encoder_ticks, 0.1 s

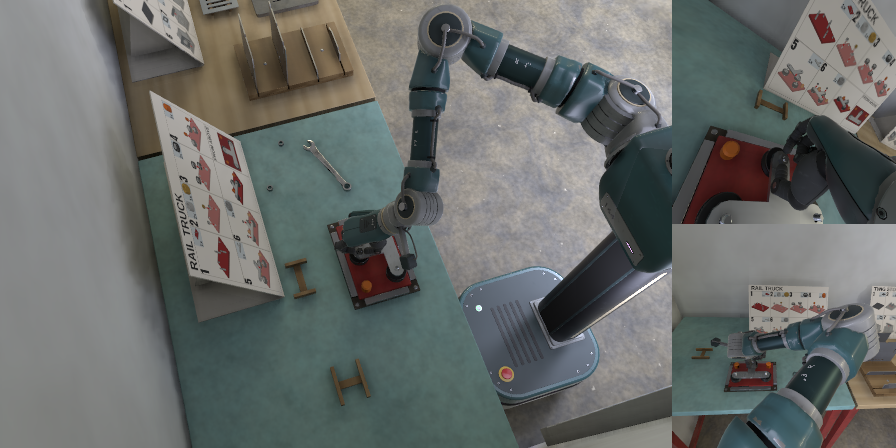R joints 101 44 -125 114 44 -66 105, 542 -161 51, 0 -1 -100, 95 -31 1, 7, tips 18 31 106, 18 63 108, 6 43 71, -10 40 61, -21 39 56. Torso joints 724. Base. Camera 730 291 1245, -12 -40 -91, -96 29 0
3193,2553,625,3344,2550,1293,3244,7,18,31,106,18,63,108,6,43,71,-10,40,61,-21,39,56,724,0,0,2048

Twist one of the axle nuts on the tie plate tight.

3197,2638,617,3336,2541,1522,2929,7,17,30,106,18,63,108,6,43,73,-10,41,64,-21,39,58,725,0,0,2048
